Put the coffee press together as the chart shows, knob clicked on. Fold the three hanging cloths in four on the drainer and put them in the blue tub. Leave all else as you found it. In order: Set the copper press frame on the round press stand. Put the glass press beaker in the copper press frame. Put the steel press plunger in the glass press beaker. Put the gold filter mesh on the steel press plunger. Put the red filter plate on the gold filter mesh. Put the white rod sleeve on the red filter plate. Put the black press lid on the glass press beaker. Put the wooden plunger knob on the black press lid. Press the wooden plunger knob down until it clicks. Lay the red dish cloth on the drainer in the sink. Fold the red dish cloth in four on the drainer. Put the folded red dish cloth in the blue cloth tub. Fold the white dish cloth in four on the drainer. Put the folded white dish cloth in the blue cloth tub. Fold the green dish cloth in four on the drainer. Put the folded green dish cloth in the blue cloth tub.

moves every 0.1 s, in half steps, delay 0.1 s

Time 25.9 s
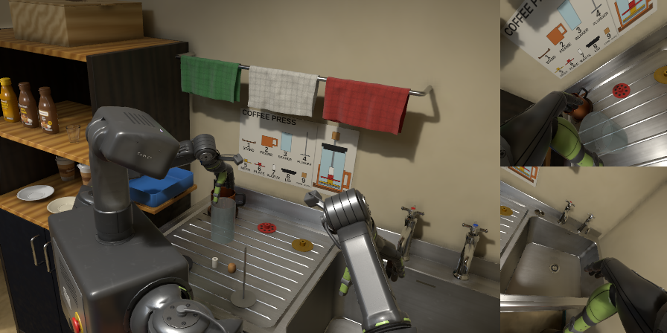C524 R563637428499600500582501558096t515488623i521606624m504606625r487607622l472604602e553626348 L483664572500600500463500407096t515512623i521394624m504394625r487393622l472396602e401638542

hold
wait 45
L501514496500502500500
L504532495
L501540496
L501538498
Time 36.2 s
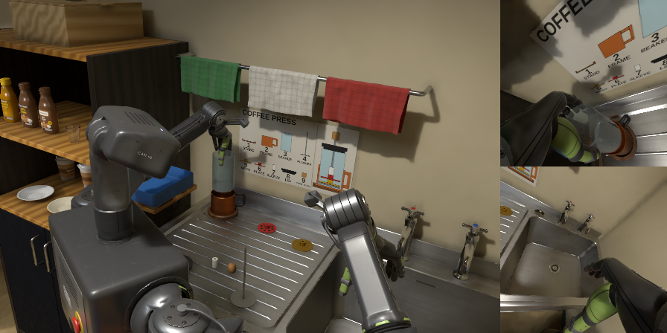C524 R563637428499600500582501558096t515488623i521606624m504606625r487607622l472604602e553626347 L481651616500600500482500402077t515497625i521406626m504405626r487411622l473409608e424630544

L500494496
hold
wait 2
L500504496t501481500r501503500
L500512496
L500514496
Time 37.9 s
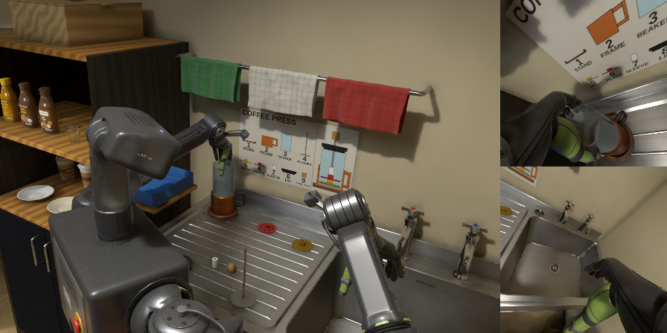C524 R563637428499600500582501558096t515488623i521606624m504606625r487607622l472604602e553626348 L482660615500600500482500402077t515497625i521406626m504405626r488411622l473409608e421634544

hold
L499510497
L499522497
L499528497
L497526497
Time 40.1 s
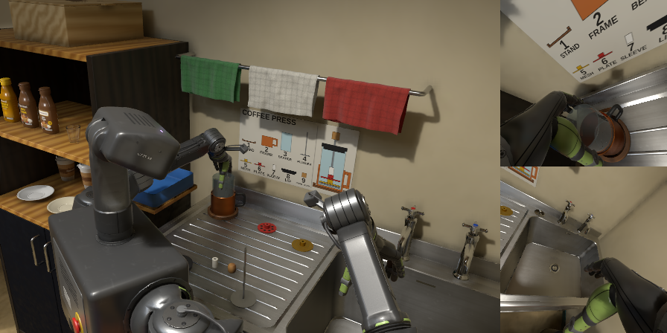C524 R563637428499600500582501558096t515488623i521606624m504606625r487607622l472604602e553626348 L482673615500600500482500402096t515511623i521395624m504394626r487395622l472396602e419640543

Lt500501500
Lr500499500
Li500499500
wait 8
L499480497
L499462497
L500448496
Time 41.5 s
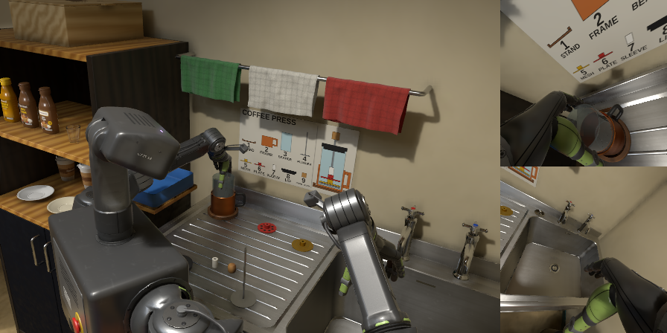C524 R563637428499600500582501558096t515488623i521606624m504606625r487607622l472604602e553626348 L481671616500600500482500402096t515512623i521395625m504393626r487393622l472396602e419638543

L500442496
L499440497
L499444497
L499464497
hold
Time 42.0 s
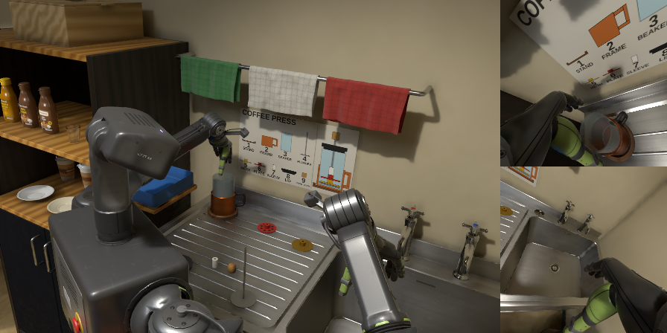C524 R563637428499600500582501558096t515488623i521606624m504606625r487607622l472604602e553626348 L482658615500600500482500402096t515512623i521395625m504393626r487393622l472396602e422633544

hold
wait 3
Lr500501500
Li501499500m501500500r500521501l500508504
Li502499500m502500500r501553486l503536506
Lr503561456l506560486
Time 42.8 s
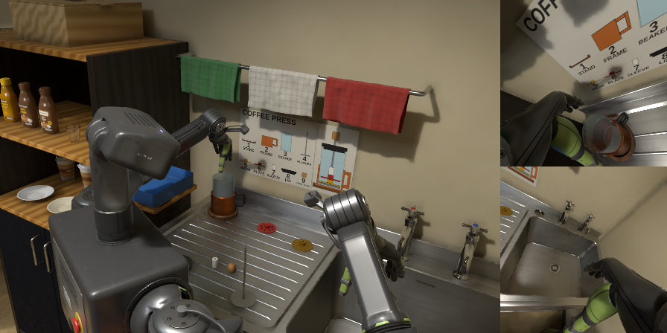C524 R563637428499600500582501558096t515488623i521606624m504606625r487607622l472604602e553626348 L482657615500600500482500402096t515512623i522395624m504393626r487409623l473403606e422633544

Lr502538448l506552456
Lm501500500r501511466l501523456
Lr501501489l502502474
Lr501500498l501500495
L498496495t500495502i500506501m500506500r500499496l501500497
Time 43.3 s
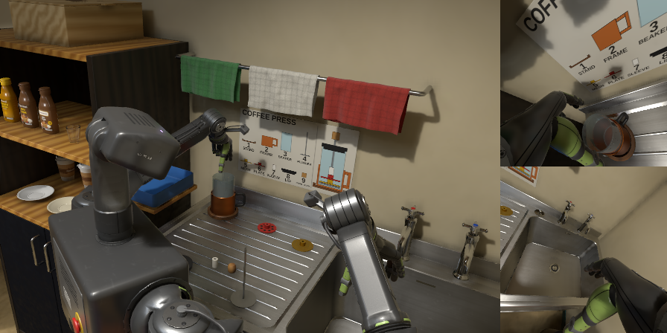C524 R563637428499600500582501558096t515488623i521606624m504606625r487607622l472604602e553626348 L481657615500600500482500402096t515512623i523395625m506393626r490461570l478461562e422633544

L500488478500504500500t500489502i500512501m500512500
L502480462500506500500t500489501m500511500
L504474446501510498500t500489500i501506499m500511500
L506470434499512497500t500491500i501507499m500512500e471494502
L509470422498516499500t500489500i500510500m500512500
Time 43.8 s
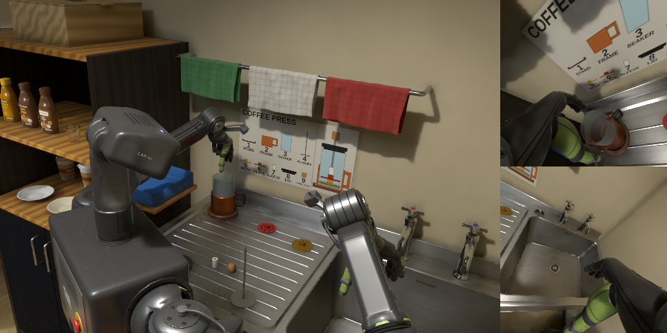C524 R563637428499600500582501558096t515488623i521606624m504606625r487607622l472604602e553626348 L482653608500600501477501403077t515499625i523408626m506407626r490460566l479461560e418633544

L511474412500518500500t500489500i500510500m500512500
L514482404497522501500t500491500i500511500m500507500
L517486401497524501500t500492500i500504500m500506500
L518492400498524499500t500498500i500505500
L518496400498524499500t500497500
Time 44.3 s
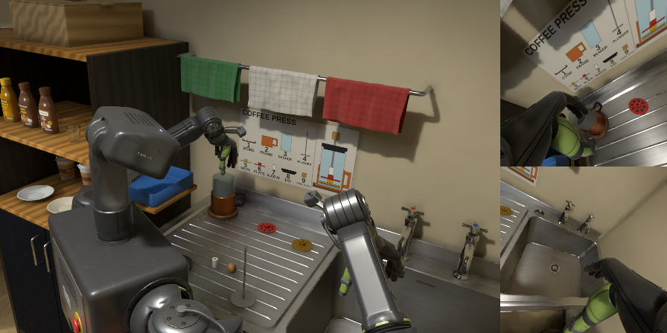C524 R563637428499600500582501558096t515488623i521606624m504606625r487607622l472604602e553626348 L486648582500600501458501409045t515483625i524423626m506424626r490460566l479461560e409634544

L518496400497522501500t500498499i500503499m500503499l500500499
L518498400499522502500t500492499i499505499m500505499r500500498l500500498
L518498400500524500500t500499500i500500499m500500499r500501500l500500499e506498500
L517496401498524499500i500499500m500498500r500500501l500500501
L517494401498524499500r500500501
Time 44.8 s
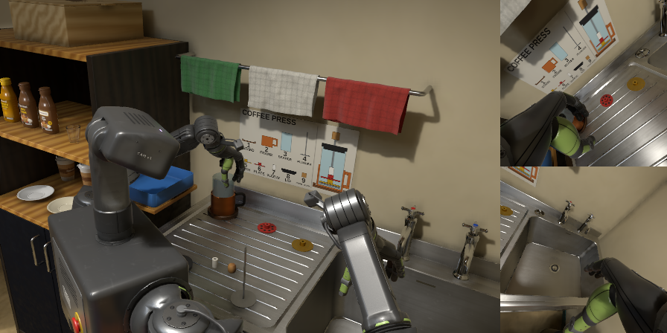C524 R563637428499600500582501558096t515488623i521606624m504606625r487607622l472604602e553626347 L491647555500600501439501420037t515479624i523427625m506427625r490460566l479461559e410634544

L518496400498524499500
L517496401497524501500
L519496402499524502500
L517498401500524500500e543492500
L517498401498522499500e541478499
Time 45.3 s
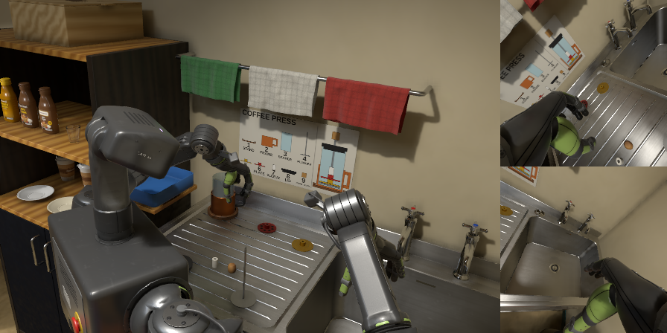C524 R563637428499600500582501558096t515488623i521606624m504606625r487607622l472604602e553626347 L496647531500600500424500435040t515481625i524426625m506426625r490460566l478461560e418635544

L516496403498522499500e548480497
L516496403500524500500e551474496
L515500407500524500500e552474492
L514502415500522500500
L509512433497516501500
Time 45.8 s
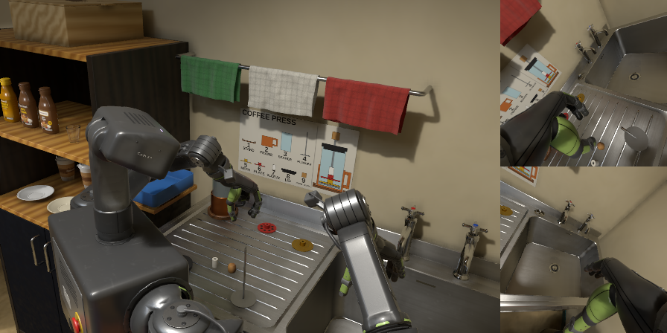C524 R563637428499600500582501558096t515488623i521606624m504606625r487607622l472604602e553626348 L502647502501600501411501455040t515481625i524426625m506426625r490460566l478461560e434628542

L506522451498510499500
L502530473
L498530493
L497518501
hold
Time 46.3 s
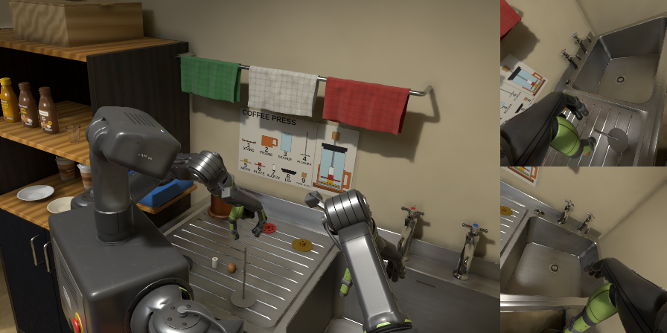C524 R563637428499600500582501558096t515488623i521606624m504606625r487607622l472604602e553626348 L503654493500600500408500460040t515481625i524426625m506426625r490460566l478461560e438632541

hold
hold
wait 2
L495498502
hold
hold
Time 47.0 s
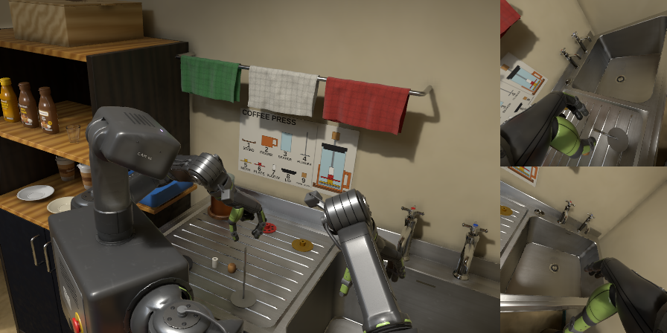C524 R563637428499600500582501558096t515488623i521606624m504606625r487607622l472604602e553626348 L503654493501600500408501460040t515481625i524426625m506426625r490460566l478461560e437632541

hold
L497516501499502502500t500494500i500504501m500504501
L497534501
L497542501t500494500i500505500m500505500
L497542501t500496500i500506500m500506500
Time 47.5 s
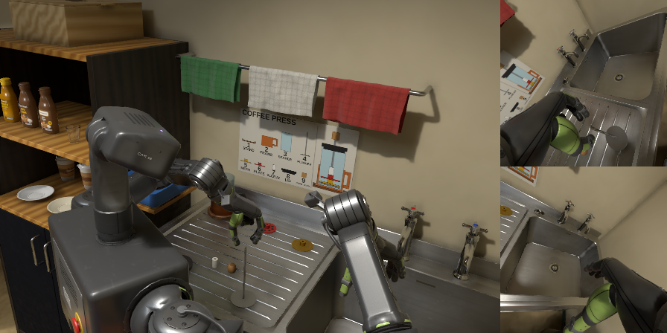C524 R563637428499600500582501558096t515488623i521606624m504606625r487607622l472604602e553626348 L503660494500600500408499461030t515475625i524430626m506430626r490460566l478461560e435636541

L497538501t500496499i500504499m500503499r500500499l500500499
L498532499t499498500i500503500m500503500r500500499
L498518499t500494499i500503499m500503499
Lt500501500i500499500m501500500r500500501l501500500
Lt500501500i500499500m501500500
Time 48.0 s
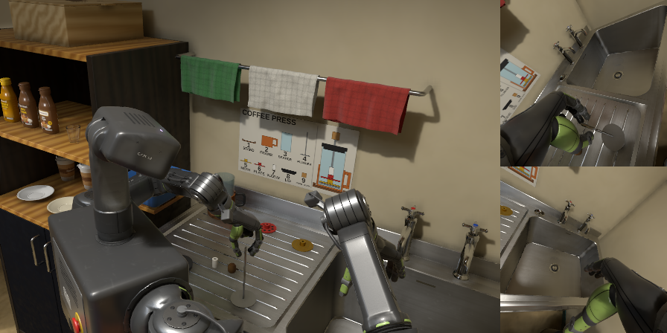C524 R563637428499600500582501558096t515488623i521606624m504606625r487607622l472604602e553626348 L503667494500600500408500461020t515470624i524435625m507435625r490460566l479461559e434640541

Lm500499500
Lt500496500i500504500m499505500
hold
Lt500496500i500505500m500505500
Lt500497500i500504500m500505500
Lt500497500i500504500m500505500
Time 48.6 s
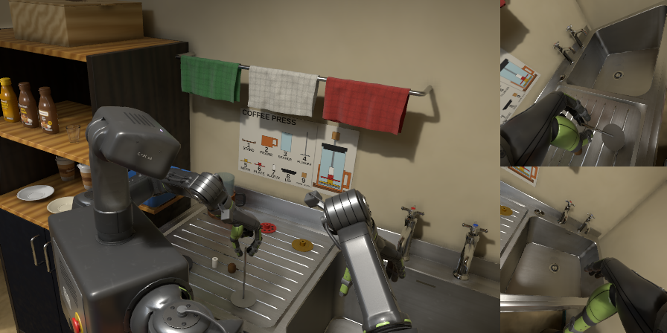C524 R563637428499600500582501558096t515488623i521606624m504606625r487607622l472604602e553626348 L503667494500600500408500461011t515466624i524440625m506441625r490460566l479461559e434640541

Lt500497500i500505500m500505500
Lt500496500i500505500m500505500
Li500505500m500505500
Lt500496500i500505500m500504500
Lt500496500i500504500
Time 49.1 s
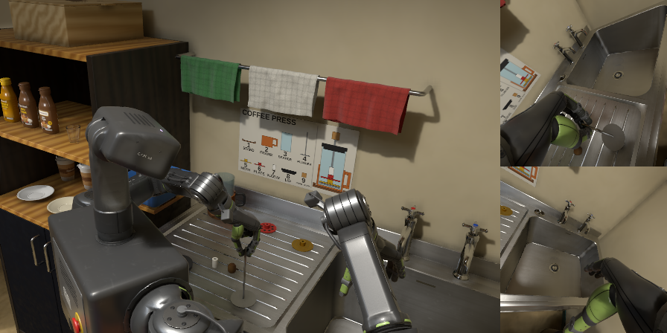C524 R563637428499600500582501558096t515488623i521606624m504606625r487607622l472604602e553626348 L503667494500600500408500461000t515462624i524446626m506448625r490460566l479461559e434640541

Lt499500500i500501500
Lt500496499i499502499m500502499r500500499
Lt501493497i499504498m500503498r500500497l500500497
hold
Lt501493498i499504499m500504499r500500497
L496498499r500500497l501499498
